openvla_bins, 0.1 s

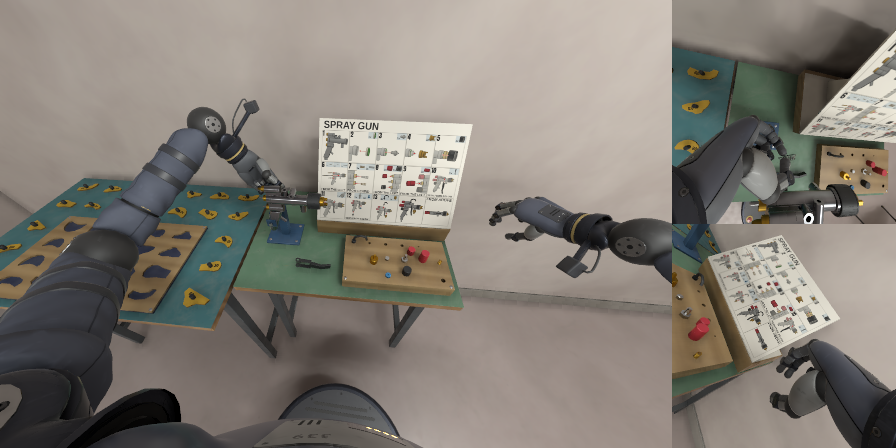R 419 10 560, 4 31 95, -51 -81 28, 30, tips 15 24 125, 24 69 126, 6 69 125, -10 40 66, -22 39 59. L -141 -92 610, 72 68 13, 14 4 -99, 0, tips 18 -36 107, 19 -55 108, 7 -44 67, -10 -42 60, -21 -41 54. Base. Camera 1394, 0 -67 -74

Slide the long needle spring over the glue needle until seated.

128 128 128 128 128 128 80 128 128 128 128 128 128 128 128 128 128 128 128 128 128 128 111 130 123 117 128 114 0 128 128 128 128 128 128 128 128 128 128 128 128 128 128 128 128 128 128
